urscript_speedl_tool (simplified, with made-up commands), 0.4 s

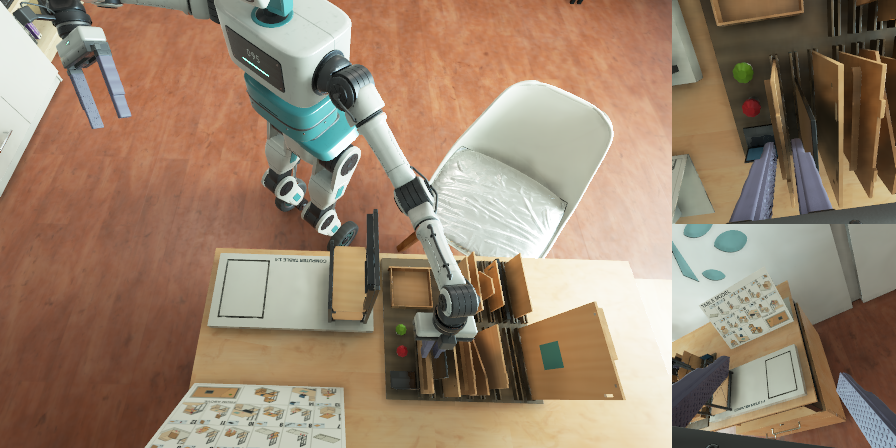R -490 606 556, 22 66 -72, -80 55 26, 128. L 256 951 107, -1 96 -27, 100 0 -2, 19. Base. Camera 1108, 1 90 44, 100 -2 0

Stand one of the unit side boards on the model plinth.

right: speedl(in_tool([0.000, 0.000, 0.000, 0.00, 0.00, 0.00]), a=5)
right: rq_move(0)
left: speedl(in_tool([0.002, 0.000, 0.035, 0.00, 0.01, 0.00]), a=5)
left: rq_move(217)
set_base([0.000, 0.000, 0.000])
